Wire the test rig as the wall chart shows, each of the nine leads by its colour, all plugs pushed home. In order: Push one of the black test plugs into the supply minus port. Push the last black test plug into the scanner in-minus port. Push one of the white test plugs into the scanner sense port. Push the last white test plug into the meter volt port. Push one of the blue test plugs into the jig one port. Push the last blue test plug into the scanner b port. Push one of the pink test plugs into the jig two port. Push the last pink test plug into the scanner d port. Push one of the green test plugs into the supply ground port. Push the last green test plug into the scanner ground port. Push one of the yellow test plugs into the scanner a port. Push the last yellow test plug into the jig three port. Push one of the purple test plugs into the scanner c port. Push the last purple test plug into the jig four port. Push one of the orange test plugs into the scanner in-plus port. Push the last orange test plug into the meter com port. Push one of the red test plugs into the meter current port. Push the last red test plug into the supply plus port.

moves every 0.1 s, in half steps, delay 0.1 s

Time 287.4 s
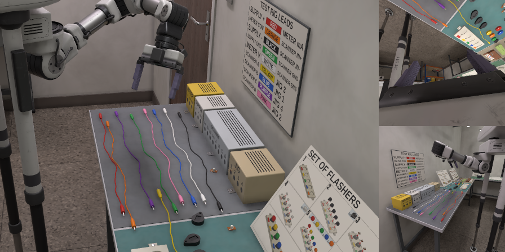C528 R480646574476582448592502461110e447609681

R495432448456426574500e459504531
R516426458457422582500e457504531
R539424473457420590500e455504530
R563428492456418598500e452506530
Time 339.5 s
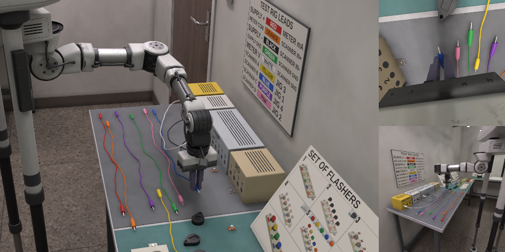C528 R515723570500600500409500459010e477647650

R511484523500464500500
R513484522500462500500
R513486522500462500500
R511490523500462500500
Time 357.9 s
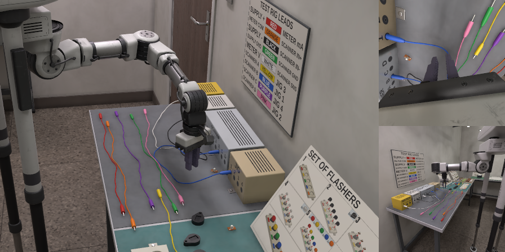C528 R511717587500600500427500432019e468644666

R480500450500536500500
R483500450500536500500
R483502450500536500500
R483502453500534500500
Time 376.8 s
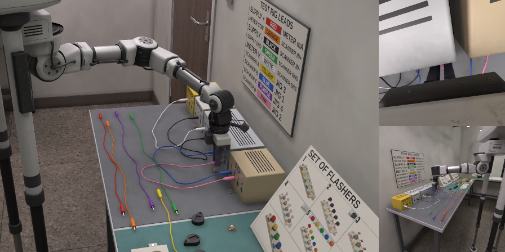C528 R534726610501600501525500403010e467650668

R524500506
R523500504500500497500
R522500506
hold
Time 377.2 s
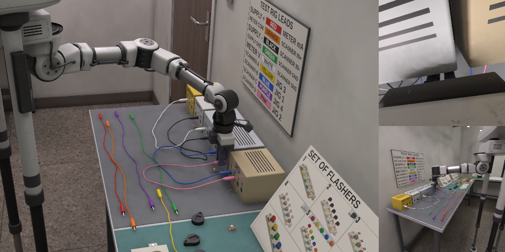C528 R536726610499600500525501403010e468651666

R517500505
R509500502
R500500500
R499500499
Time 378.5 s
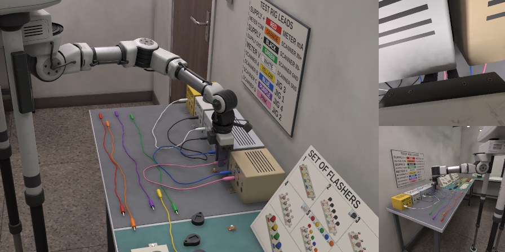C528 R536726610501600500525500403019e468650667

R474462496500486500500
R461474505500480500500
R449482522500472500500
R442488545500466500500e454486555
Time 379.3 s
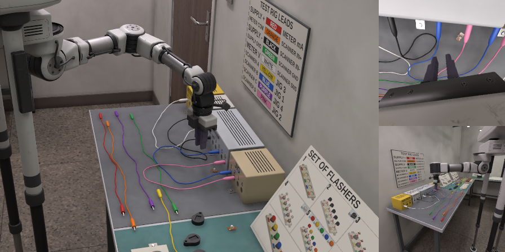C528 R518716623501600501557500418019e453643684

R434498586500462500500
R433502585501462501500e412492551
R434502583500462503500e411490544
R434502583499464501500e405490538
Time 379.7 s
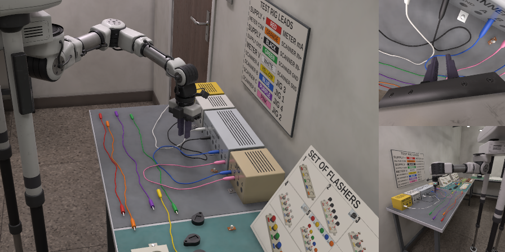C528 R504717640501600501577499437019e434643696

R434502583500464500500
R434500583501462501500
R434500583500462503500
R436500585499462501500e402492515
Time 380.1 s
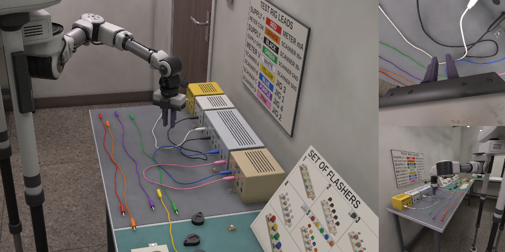C528 R489717658501600501592500460019e413641703

R434500583500462500500e401490509
R434500583500462500500e401492503
R434502583500462500500e406496497
R433502585500462500500e412496491
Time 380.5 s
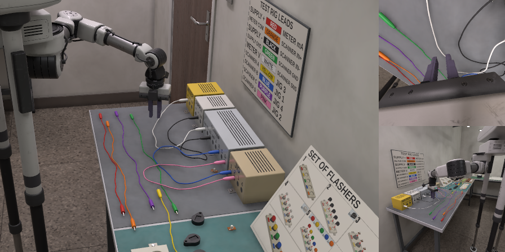C528 R475717676501600500599500487019e392640706

R434500586501462501500e416492490
R436500582500464500500e423496485
R440500577500466500500e430494483
R449502564499472501500e444498485
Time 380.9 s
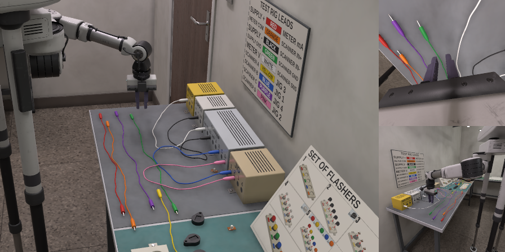C528 R461717693500600500599499515019e374639703

R465498549500478500500e467496489
R480500528500488500500
R492502509
hold
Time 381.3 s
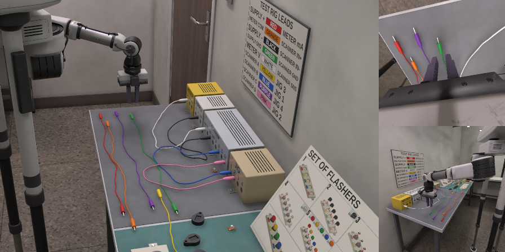C528 R453717704500600500595500531019e365639701

R500500500501500501500
hold
hold
R500516500
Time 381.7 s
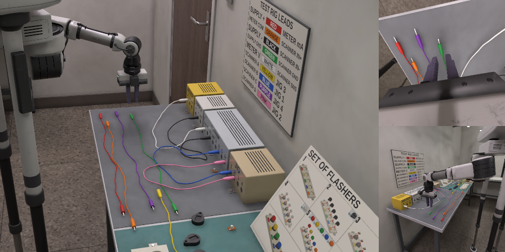C528 R453717704500600500595500531019e365639701

R497534500
R497550500
R496558499
R499556499e504528501
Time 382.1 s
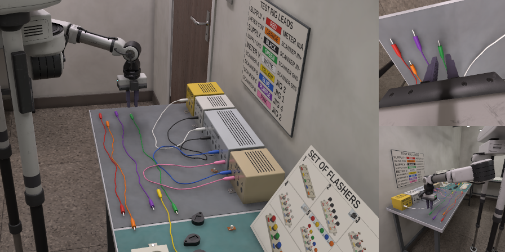C528 R452723704500600500595500531019e365642701

R500550500e504522501
R500538500e504516501
R500526500
R500512500
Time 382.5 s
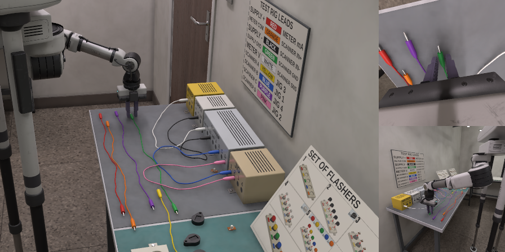C528 R452734704500600500595500531019e366648701

hold
hold
R500504500500500500481
hold
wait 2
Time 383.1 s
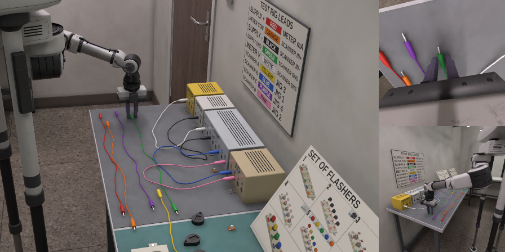C528 R452735704500600500595500531019e367648701

hold
hold
R501492501
R501472501
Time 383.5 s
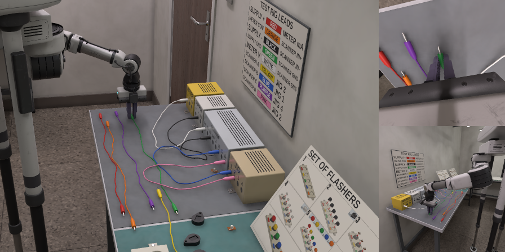C528 R452735704500600500595500531010e366648701

R505450497500506500500
R514442491500514500500
R523450489500518500500
R528468487500520500500e522480509
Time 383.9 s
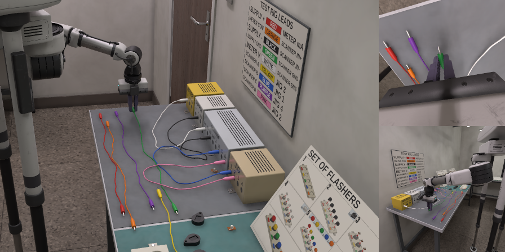C528 R454725703500600500597500525010e366644701

R530478484500526500500
R537480482500532500500
R543482479500534500500
R547484477500536500500
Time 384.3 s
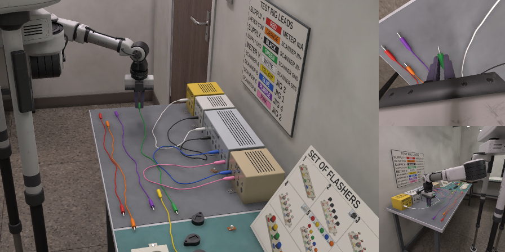C528 R461720699500600500600500505010e372641703

R547488477500538500500e546490509
R545490479500538500500
R544494477500536500500
R544496477500536500500
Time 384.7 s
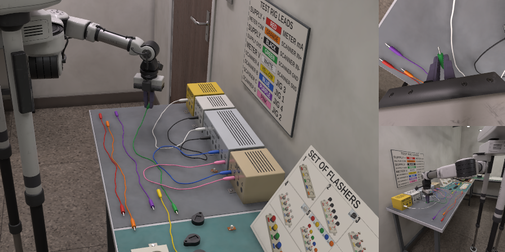C528 R471717695500600500597500477010e382640705

R545500479500536500500
R547500477500538500500
R545500476501538499500e551498500
R544500477501536499500e549496498
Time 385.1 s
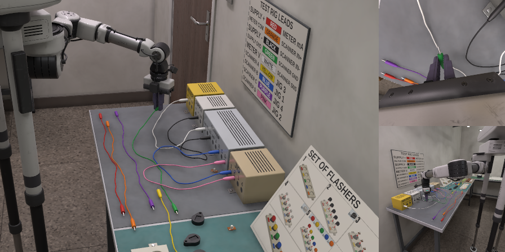C528 R481717690500600500588501452010e392641706

R545500479500536500500e544500499
R545500479499538499500e548504500
R545500479500538500500
R545500479500536500500
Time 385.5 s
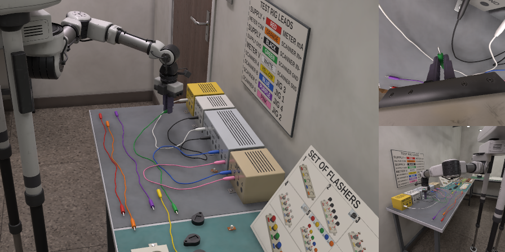C528 R490718685500600500571500430010e403640705

R545498479500536500500
R544500477501536499500
R544506480501538499500
R540520485500538500500e543508490
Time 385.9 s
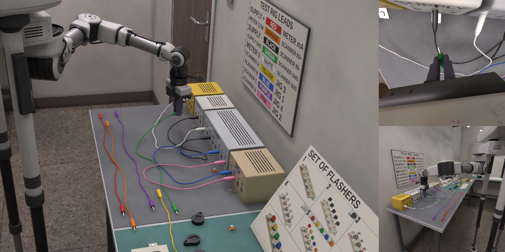C528 R500717681500600501550500413010e413642704

R535534494500534500500
R531542501501528499500
R529538507501520499500
R529520507500512500500
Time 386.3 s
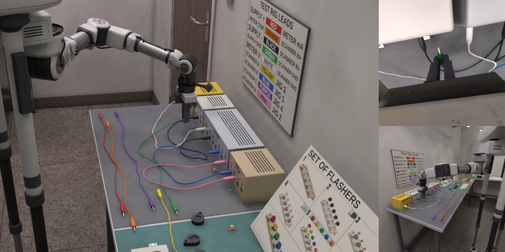C528 R507725680500600501528501404010e421645701

R523506507
R511500502
R503500500
hold
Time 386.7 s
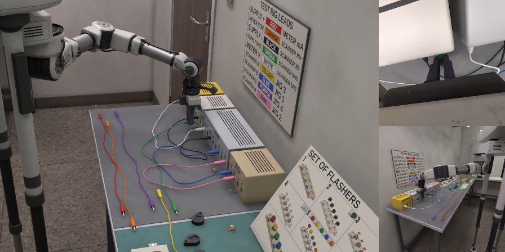C528 R511726681500600501525501403010e425647700

hold
R506500502499500499500
R512502505e505496497
R514502505
R517500505
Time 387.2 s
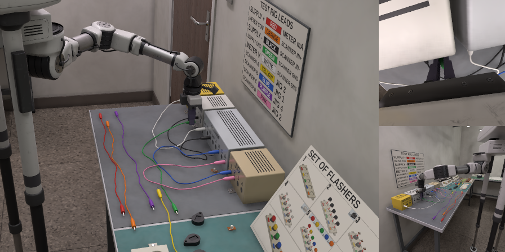C528 R512726682501600500525500403010e425648700

R517502505
R520498504
R522500506
R526500507
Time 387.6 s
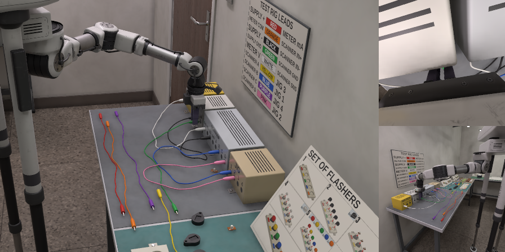C528 R516726682500600500525500403010e429648698

R524500506
R524500506
R520500504
R516500503
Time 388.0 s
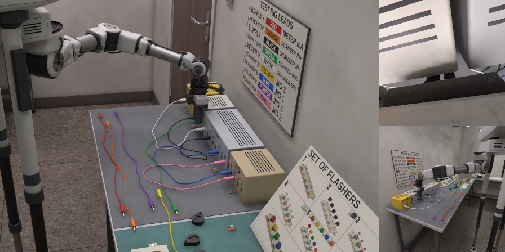C528 R517726683498600499525500403010e431648697

R507500501
R500500500
R499500499
R499500499
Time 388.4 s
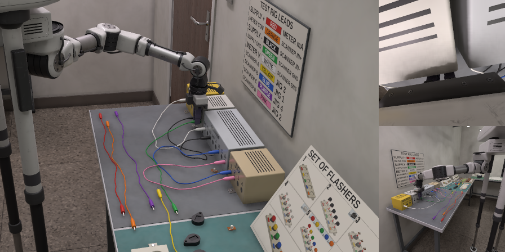C528 R517726683500600500525500403010e430648698

hold
hold
R499500499500502500510
R499500499500502500509
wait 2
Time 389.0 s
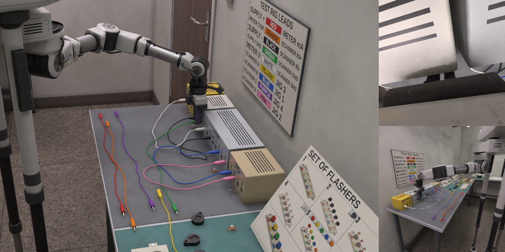C528 R517726683501600500525500403010e430648698

hold
hold
R497488500
R493468499e493480505
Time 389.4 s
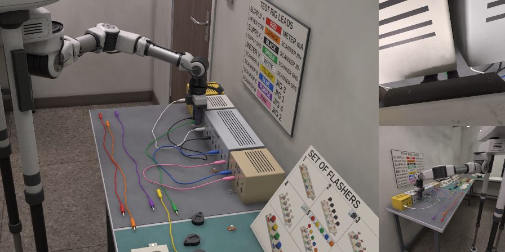C528 R517726683501600500524500403019e430648698

R486458495500506500500e485472508
R475462492500512500500e474474512
R467472477500520500500e478480510
R469480454500528500500e479484508
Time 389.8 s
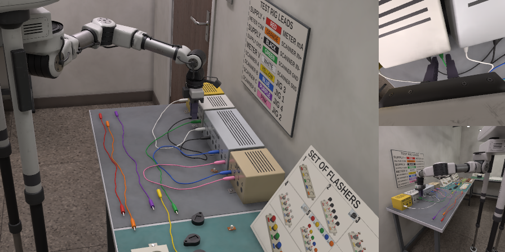C528 R513719681501600500519500402019e427644699

R476488428500532500500e496490502
R481496406499534501500e515496495
R488498396499534501500e529496488
R489502392500534500500
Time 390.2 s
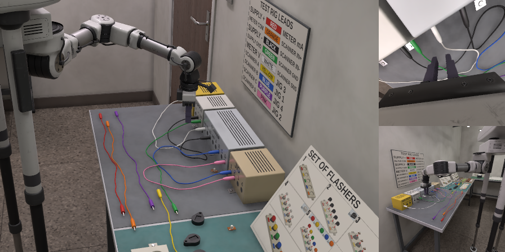C528 R508716665501600500495500400019e425641700

R490502390500536500500
R490502390499536501500
R490502390499534501500e554502473
R489502392500534500500e559494467
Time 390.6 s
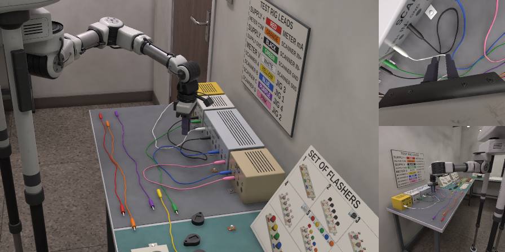C528 R507717642500600500470500405019e434642696

R491500393500536500500
R491500393500536500500
R490502390500534500500
R490502390500534500500
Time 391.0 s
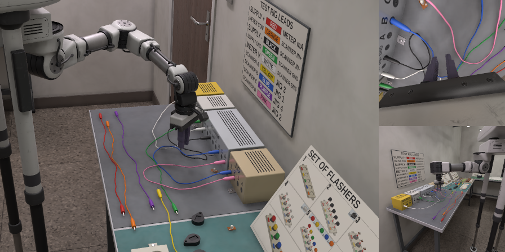C528 R505717619500600500446500416019e446642689

R489500392500534500500e564502442
R491500393500536500500e563500438
R491500393500536500500e562504430
R492502391499534501500e559504427
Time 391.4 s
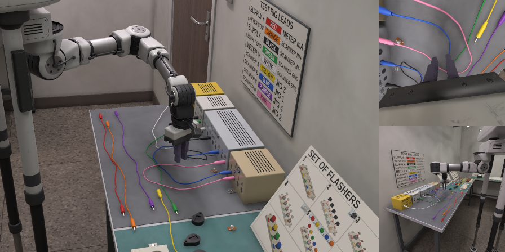C528 R503717596500600500426500432019e460643677

R492502391500534500500
R489500392500534500500
R489498394499534499500
R491502401499532499500
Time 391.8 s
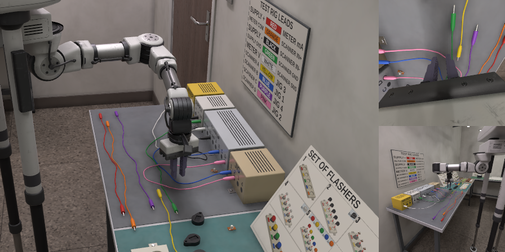C528 R501717573500600501412500453019e473644660

R494502420500526500500e530502430
R495500442500518500500e521494446
R498500466500512500500
R499500486
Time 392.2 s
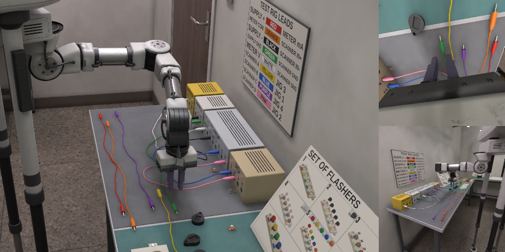C528 R500718557500600501405500469019e479645645

hold
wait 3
R499500501
hold
hold
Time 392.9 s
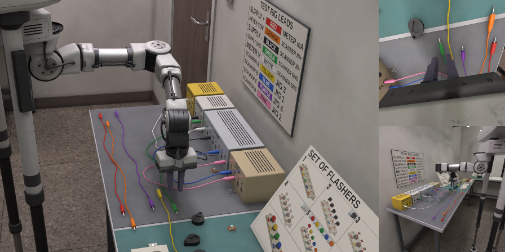C528 R499717557500600501405500470019e480645643

hold
R500524500
R503550500497500500500
R501568499
R503570500e498534493
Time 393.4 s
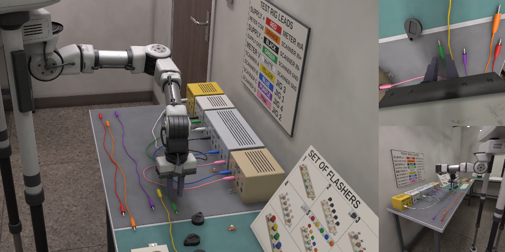C528 R500724557500600499405500470019e480648643

R501560499
R500540500
R500520500
hold
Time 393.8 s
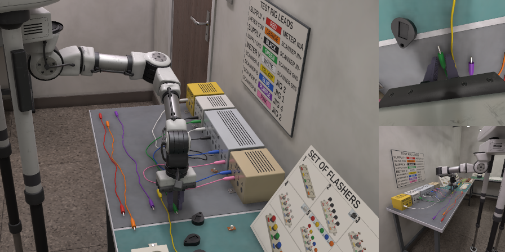C528 R500735556500600499405500470019e479654642

R500504500
hold
R500504500500500500481
hold
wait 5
